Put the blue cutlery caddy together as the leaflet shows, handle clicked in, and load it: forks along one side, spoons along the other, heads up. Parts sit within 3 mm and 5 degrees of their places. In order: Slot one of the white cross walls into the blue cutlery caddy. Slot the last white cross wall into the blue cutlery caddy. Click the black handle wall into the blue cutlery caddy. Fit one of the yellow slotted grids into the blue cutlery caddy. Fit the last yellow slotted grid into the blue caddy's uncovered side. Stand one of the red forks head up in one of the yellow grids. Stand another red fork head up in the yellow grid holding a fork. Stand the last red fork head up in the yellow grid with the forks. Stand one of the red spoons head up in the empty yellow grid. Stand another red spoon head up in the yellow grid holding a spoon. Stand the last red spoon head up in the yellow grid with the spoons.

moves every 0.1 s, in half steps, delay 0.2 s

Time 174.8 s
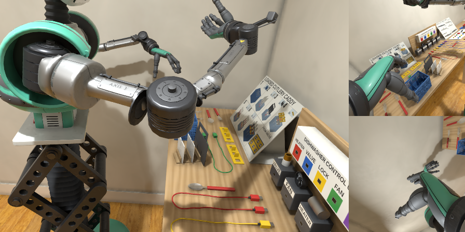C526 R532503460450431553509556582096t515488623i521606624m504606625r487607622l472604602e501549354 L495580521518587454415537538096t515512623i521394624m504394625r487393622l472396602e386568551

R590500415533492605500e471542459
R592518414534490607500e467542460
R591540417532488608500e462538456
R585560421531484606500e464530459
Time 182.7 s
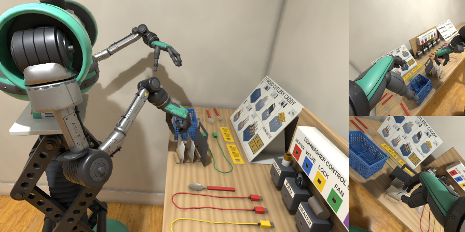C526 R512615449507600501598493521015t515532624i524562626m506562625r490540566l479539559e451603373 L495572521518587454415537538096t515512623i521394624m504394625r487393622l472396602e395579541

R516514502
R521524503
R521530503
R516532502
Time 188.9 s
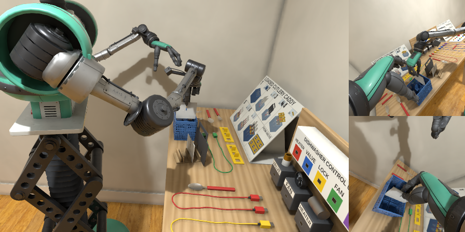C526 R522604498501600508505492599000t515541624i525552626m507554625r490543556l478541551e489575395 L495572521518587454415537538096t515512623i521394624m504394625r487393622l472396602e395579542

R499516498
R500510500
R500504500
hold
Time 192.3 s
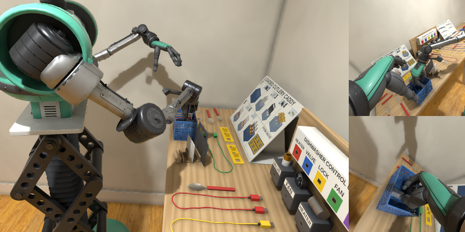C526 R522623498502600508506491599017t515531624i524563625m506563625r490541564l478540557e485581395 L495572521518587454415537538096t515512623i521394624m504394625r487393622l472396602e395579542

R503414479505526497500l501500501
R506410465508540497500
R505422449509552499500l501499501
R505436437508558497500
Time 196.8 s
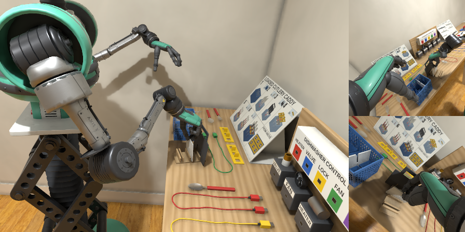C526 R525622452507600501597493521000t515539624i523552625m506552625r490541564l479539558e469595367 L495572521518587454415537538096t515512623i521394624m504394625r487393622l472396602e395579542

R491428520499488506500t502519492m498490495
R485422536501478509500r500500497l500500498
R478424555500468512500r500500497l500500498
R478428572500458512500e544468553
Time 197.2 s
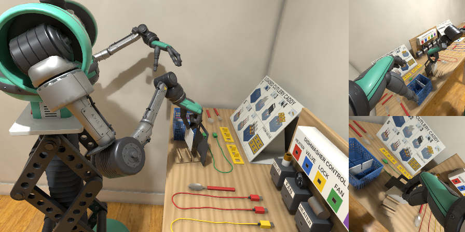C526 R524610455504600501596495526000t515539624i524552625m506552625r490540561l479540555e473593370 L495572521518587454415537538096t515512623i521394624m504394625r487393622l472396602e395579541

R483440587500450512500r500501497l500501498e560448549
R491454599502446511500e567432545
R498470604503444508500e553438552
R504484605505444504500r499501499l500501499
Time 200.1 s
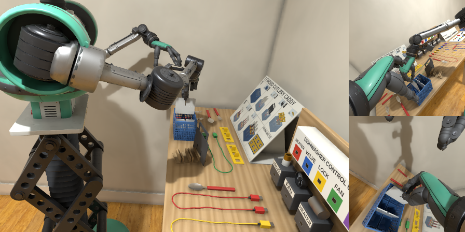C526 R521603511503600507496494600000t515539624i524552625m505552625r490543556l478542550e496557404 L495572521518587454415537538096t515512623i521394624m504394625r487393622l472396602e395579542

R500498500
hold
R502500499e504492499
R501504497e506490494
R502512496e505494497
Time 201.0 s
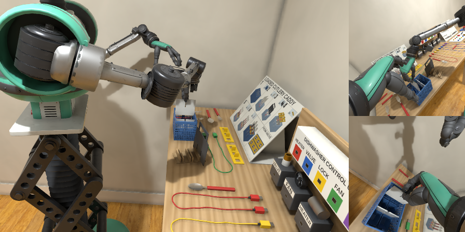C526 R521605510502600507493493600000t515539624i524552625m505552625r490543556l478542550e496555404 L495572521518587454415537538096t515512623i521394624m504394625r487393622l472396602e395579542

hold
hold
Rt501519492i497490496
R500502500
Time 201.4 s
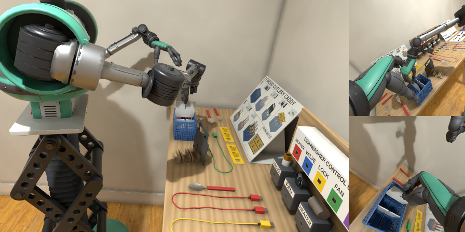C526 R521607510502600507493493599000t515539624i524552625m505552625r490543556l478542550e496555404 L495572521518587454415537538096t515512623i521394624m504394625r487393622l472396602e395579542

R500510500
R498522501e498502501
R499538498e498502504
R500550500
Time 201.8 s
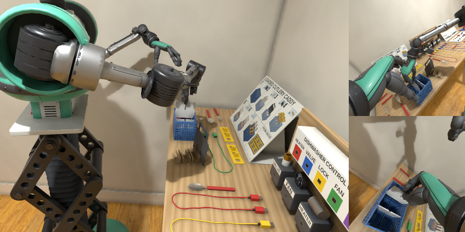C526 R521609510501600507493493599000t514540623i522552625m505552625r490543556l478542550e496555405 L495572521518587454415537538096t515512623i521394624m504394625r487393622l472396602e395579541

R500554500
R497552499501502497500
R499540498
R499530498
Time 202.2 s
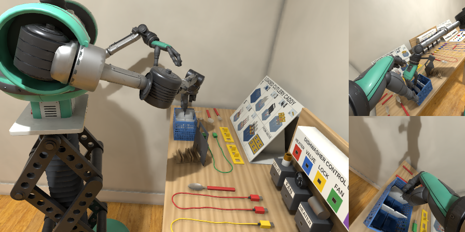C526 R521619510501600507493493600000t514540623i522552625m505552625r490543556l478542550e495558406 L495572521518587454415537538096t515512623i521394624m504394625r487393622l472396602e395579541

R500520500
R500514500
hold
hold
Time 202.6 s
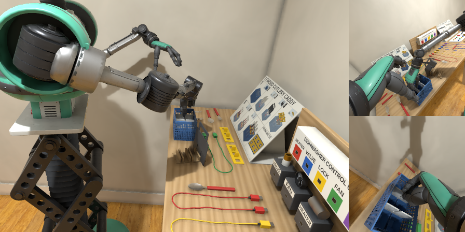C526 R521625510503600507493493600000t514540623i522552625m505552625r490543556l478542550e493561407 L495572521518587454415537538096t515512623i521394624m504394625r487393622l472396602e395579541

hold
Rt501509497i500495498m500495498
Rt501500500i500499500m500499500
Rt500499500i500501500m500501500
Rt500499500i499502500m500502500
Rt500499500i500503500m500502500
Rt500498500i500503500m500503500
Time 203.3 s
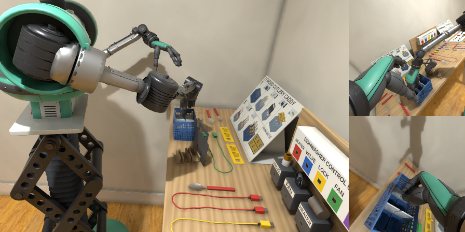C526 R521625510503600507494493600001t514537624i523553626m505553626r490543556l478542550e492561407 L495572521518587454415537538096t515512623i521394624m504394625r487393622l472396602e395579541

Rt500493500i500507500m500508500r500500503l500498503
Rt500494500i501507500r500499504l500499503
Rt501496500m501506500r500498507l501498506
Rl501499503
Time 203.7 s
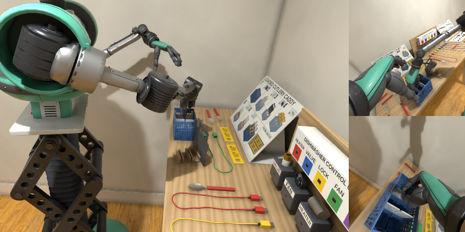C526 R521625510503600507494493600010t514533624i523559625m505559626r490542557l478541552e492561407 L495572521518587454415537538096t515512623i521394624m504394625r487393622l472396602e395579541

R500496500r500500503l500500502
R500490500r500500502l500500502
R500478500r500500502
R500462500r500500502
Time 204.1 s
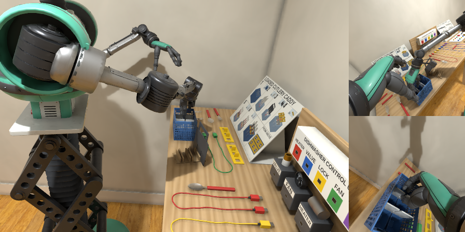C526 R521625510503600507494493600016t515531624i524563625m506563626r490541563l478540556e493561407 L495572521518587454415537538096t515512623i521394624m504394625r487393622l472396602e395579541

R502442496498502501500r500500502l500500502
R506422491498506501500e527458483
R511410481496516501500e533444469
R521406467494528502500l501499501e533436459
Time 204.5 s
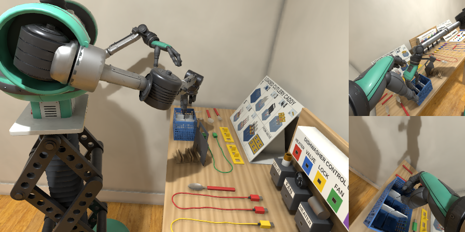C526 R521616510502600507495494600017t515531624i524563625m506563626r490541566l478540559e495558405 L495572521518587454415537538096t515512623i521394624m504394625r487393622l472396602e395579541

R526412452491540501500e529438450
R529424443493550500500e526442445
R530448435494558502500e519452442
R530466433496562501500
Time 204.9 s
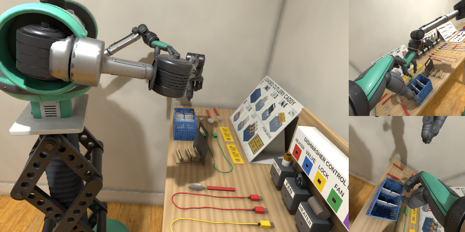C526 R525598502503600502516498599017t515531624i524563625m506563626r490541566l479539560e501546397 L495572521518587454415537538096t515512623i521394624m504394625r487393622l472396602e395579541

R529482431497564499500
R527496428499566498500
R525506424502566499500
R521514422502564499500
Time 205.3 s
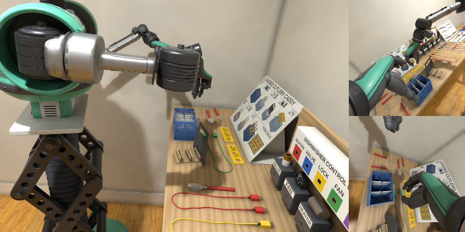C526 R532592488504600498556499583017t515531624i524563625m506563626r490541566l479539560e504538386 L495572521518587454415537538096t515512623i521394624m504394625r487393622l472396602e395579541

R518522417502562496500e500502457
R513528413504560495500e498504453
R507530412505554497500
R500528416507546496500
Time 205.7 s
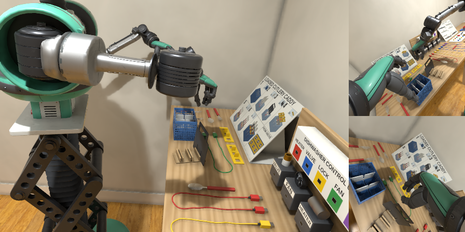C526 R536595471505600499587496550017t515531624i524563625m506563626r490541566l479539560e505538376 L495572521518587454415537538096t515512623i521394624m504394625r487393622l472396602e395579541

R495526434505534497500
R495518456502520496500
R495508477501508497500
hold
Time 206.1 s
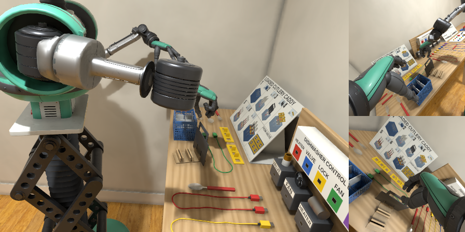C526 R536600456508600502597491523017t515531624i524563625m506563626r490541566l479539560e503541366 L495572521518587454415537538096t515512623i521394624m504394625r487393622l472396602e395579542

hold
hold
R500500500
R502506499499500503500t500499501i500501500m500501500
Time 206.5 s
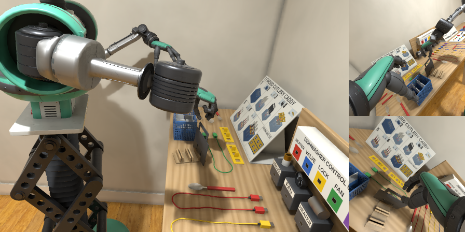C526 R536600455510600502597490521017t515531624i524563625m506563626r490541566l479539560e503542364 L495572521518587454415537538096t515512623i521394624m504394625r487393622l472396602e395579542

R504514499499500506500
R508524502500500507500t500499500i500501500
R510534501499500510500i500501500
R509540499498500508500e500510507
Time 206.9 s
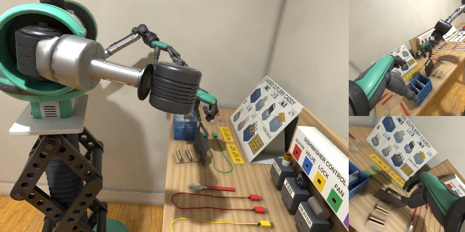C526 R536602454507600501598493521018t515530625i524563625m506564626r490541566l479539560e503542364 L495572521518587454415537538096t515512623i521394624m504394625r487393622l472396602e395579542

R504536499
R502528499
R500520500
R500512500
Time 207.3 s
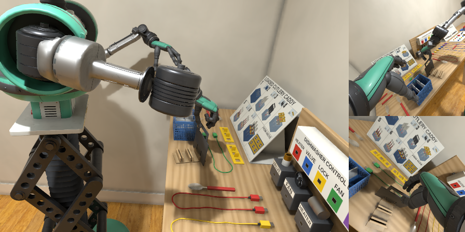C526 R538610455503600500598497521019t515530624i524564625m506564626r490541566l479539560e503545365 L495572521518587454415537538096t515512623i521394624m504394625r487393622l472396602e395579542

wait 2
R499500498
hold
Rt500504500i500495500m500494500
hold
Rt500504500i500494500m500494499
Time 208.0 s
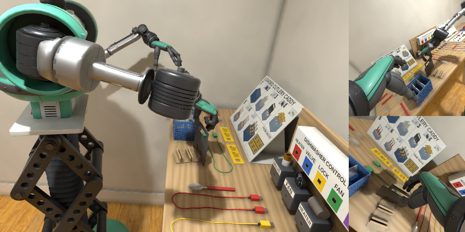C526 R537612454503600500598497521019t515530624i524564625m506564626r490541566l479539560e503546365 L495572521518587454415537538096t515512623i521394624m504394625r487393622l472396602e395579542

Rt500504500i500494500m500494499
Rt500504500i500494500m500494500
Rt500504500i500494500
Rt500504500i500495500m500496500
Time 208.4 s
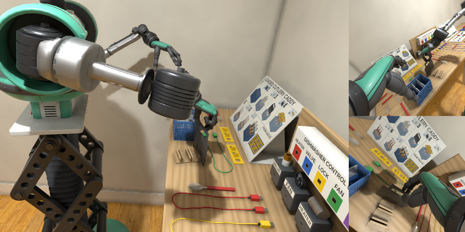C526 R537612454503600500598497521008t515534624i524558626m506556625r490541566l479539560e503546365 L495572521518587454415537538096t515512623i521394624m504394625r487393622l472396602e395579542

Rt500507498i499496498m499496498l500500499
Rt502522490i497489494m499489493r500500497l500500498
Rt505536480i495483491m498483489l501500497
R500496500t506539477i495481490m498481488r500500497
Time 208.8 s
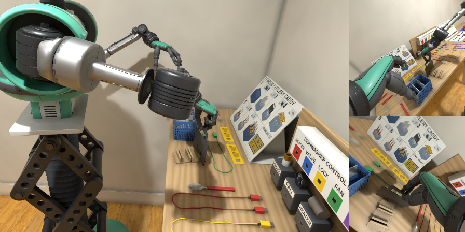C526 R537612454503600500598497521001t515536625i524552626m506552626r490541566l479539560e503546365 L495572521518587454415537538096t515512623i521394624m504394625r487393622l472396602e395579542

R501492502r500500497l501501497
R501482502r500500497
R501472502i494481490r500500497l500500498
R503460501r500500497l500500498
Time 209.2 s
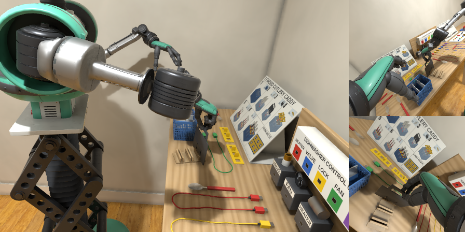C526 R538611454503600500598497521000t515539623i525552625m506552625r490541563l479539556e503546365 L495572521518587454415537538096t515512623i521394624m504394625r487393622l472396602e395579542

R501448502501500502500
R498434504501502502500t506537479i495480490m498480488r500501497l500501498e504466499
R491420508503506501500
R482416516504506499500
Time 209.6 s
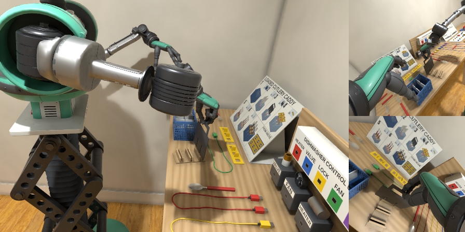C526 R538604455503600501598497521000t515540623i523552625m506552625r490540559l479540554e503543365 L495572521518587454415537538096t515512623i521394624m504394625r487393622l472396602e395579542

R475418524503506498500r499501498l500501499
R474430529503506498500
R475446535502506496500
R481466534501504497500e504480536
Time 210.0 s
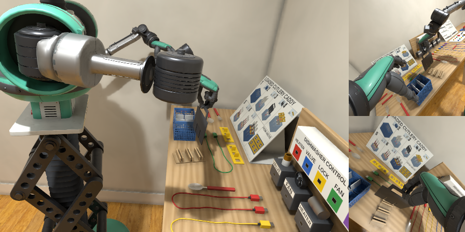C526 R535588458503600503598496517000t515539623i524552625m506552625r490541557l479541552e504537366 L495572521518587454415537538096t515512623i521394624m504394625r487393622l472396602e395579542

R486480526499502498500
R494490516
hold
hold
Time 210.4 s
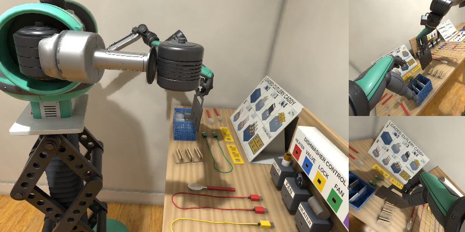C526 R531580464505600504599494514000t515539623i524552625m506552625r490542556l478541551e505533373 L495572521518587454415537538096t515512623i521394624m504394625r487393622l472396602e395579541

R499500498
hold
B501503505
B504511519
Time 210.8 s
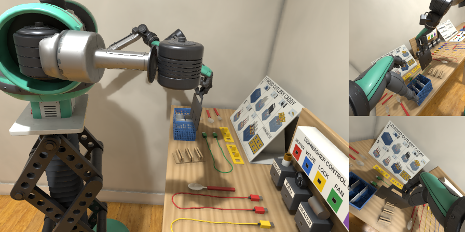C526 R531579465505600504599494514000t515539623i524552625m506552625r490542556l478541551e505533374 L495572521518587454415537538096t515512623i521394624m504394625r487393622l472396602e395579541

B508522537
R499500510499500498500 B511529548
B510528546
B507520533
